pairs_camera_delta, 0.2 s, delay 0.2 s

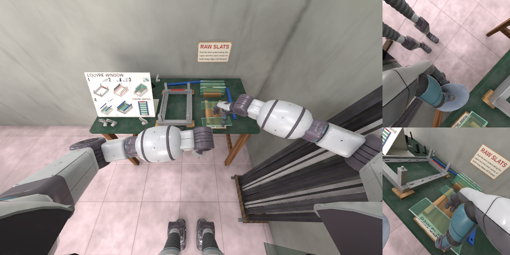R 190 -62 857, -5 59 80, -29 -78 56, 89, tips 21 3 154, 34 112 155, 9 113 155. L 61 79 739, 26 -30 92, 18 -92 -35, 0, tips 22 -49 152, 34 -67 154, 9 -67 154. Base. Head 0 54. Camera 726, 0 -58 -81

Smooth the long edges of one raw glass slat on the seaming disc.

R: position x=-12 y=+4 z=+11 rotation rx=+0.0 ry=+9.8 rz=+9.2 thumb thumb_x=+0 thumb_y=+0 thumb_z=+0 index index_x=+0 index_y=+0 index_z=+0 middle middle_x=+0 middle_y=+0 middle_z=+0 | L: position x=-1 y=+0 z=+0 thumb thumb_x=+2 thumb_y=-18 thumb_z=-7 index index_x=-4 index_y=+12 index_z=-5 middle middle_x=-1 middle_y=+11 middle_z=-5 | base forward=+0 left=+0 turn_left=+0.0
